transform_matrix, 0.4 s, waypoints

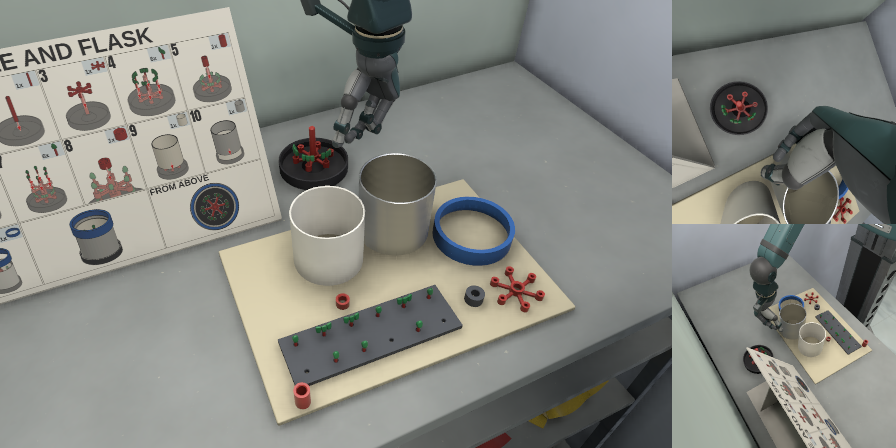R 653 123 111, -23 56 -79, 25 -76 -61, 5, tips 21 20 125, 20 41 115, 6 40 63. Base. Camera 131 447 573, 61 -34 -72, -50 -87 -1
matrix: 0.941 0.245 -0.232 0.653 0.336 -0.756 0.562 0.123 -0.038 -0.607 -0.794 0.111; gripper: 0.005; thumb: 0.021 0.020 0.125; index: 0.020 0.041 0.115; middle: 0.006 0.040 0.063
base: 0.000 0.000 0.000

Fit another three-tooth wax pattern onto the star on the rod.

matrix: 0.471 0.669 -0.575 0.619 0.881 -0.385 0.274 0.136 -0.038 -0.636 -0.771 0.124; gripper: 0.006; middle: 0.006 0.040 0.064
base: 0.000 0.000 0.001
